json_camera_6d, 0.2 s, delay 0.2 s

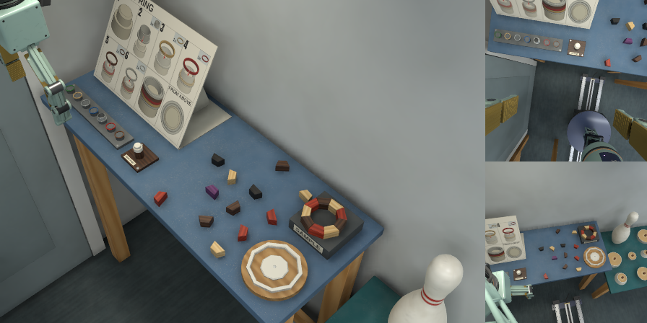R -421 -131 1128, 0 66 75, 69 54 -48, 174. Base. Camera 1069, 0 -66 -75
{"arm": {"position": [-0.421, -0.131, 1.128], "rotation": [0.727, -0.512, 0.458, 0.687, 0.544, -0.482], "gripper": 0.174}, "base": [0.000, 0.000, 0.000]}

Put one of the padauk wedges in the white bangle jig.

{"arm": {"position": [-0.371, -0.099, 1.153], "rotation": [0.682, -0.547, 0.487, 0.732, 0.508, -0.455], "gripper": 0.108}, "base": [0.000, 0.000, 0.000]}
